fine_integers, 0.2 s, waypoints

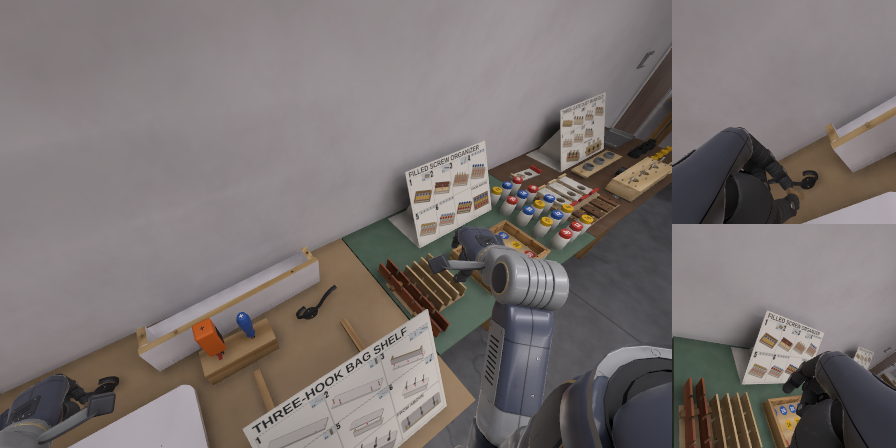R 426 -344 1218, 25 -9 -96, 91 -33 27, 42, tips 15 8 125, 15 86 126, 6 44 74, -10 40 66, -21 39 59. L 320 387 1133, 16 8 -98, -86 -48 -17, 0, tips 15 -37 124, 16 -57 125, 6 -44 69, -10 -41 62, -22 -39 56. Base. Camera 112 -17 1706, 69 -14 -71, -20 -98 0
42598,-34350,121819,23868,16721,2293,4160,1492,796,12463,1509,8558,12577,605,4353,7430,-965,4000,6643,-2134,3910,5914,31999,38668,113346,-25801,15150,-1442,0,1505,-3733,12376,1597,-5697,12502,629,-4362,6936,-1034,-4070,6151,-2168,-3934,5612,0,0,0

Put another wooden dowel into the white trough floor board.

42628,-34295,121839,23793,16844,2318,4147,1424,873,12466,1539,8584,12569,604,4330,7415,-978,3985,6594,-2143,3912,5966,39742,35688,118694,-25091,15706,-1706,109,1523,-3894,12354,1594,-5557,12478,619,-4358,6991,-954,-4066,6221,-2136,-3933,5611,10,36,2
